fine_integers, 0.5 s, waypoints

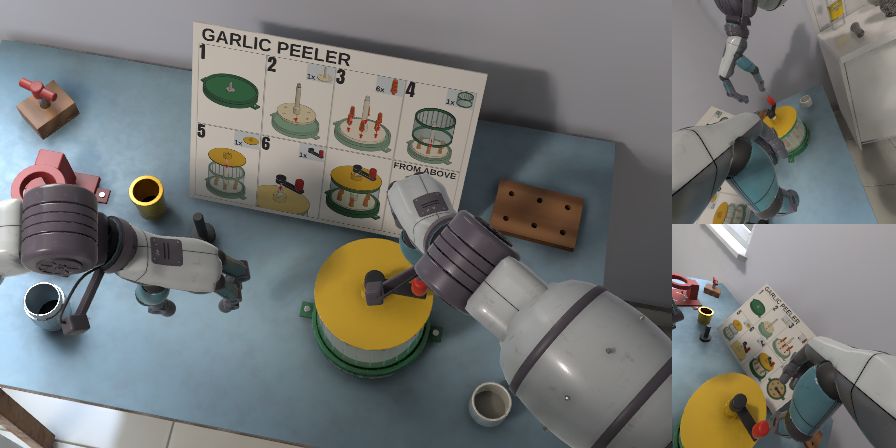R 547 -282 253, 6 -5 -100, 93 36 4, 50, tips 21 23 153, 30 92 154, 6 93 155. L 440 -12 203, 0 -1 -100, -32 95 -1, 54, tips 22 -21 153, 30 -95 155, 5 -95 154. Camera 33 -260 1387, 42 7 -91, 16 -99 0
54708,-28178,25290,17286,25314,-85,4985,2146,2256,15322,3008,9245,15432,583,9316,15465,43971,-1183,20333,-5170,30984,-136,5366,2157,-2105,15284,2999,-9536,15459,530,-9485,15432

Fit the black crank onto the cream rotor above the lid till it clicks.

57278,-32804,26562,17317,25331,15,7084,2133,1258,15338,3008,10345,15432,583,10316,15465,43997,-1216,20328,-5165,30985,-127,5370,2157,-2118,15285,2996,-9543,15457,534,-9410,15428
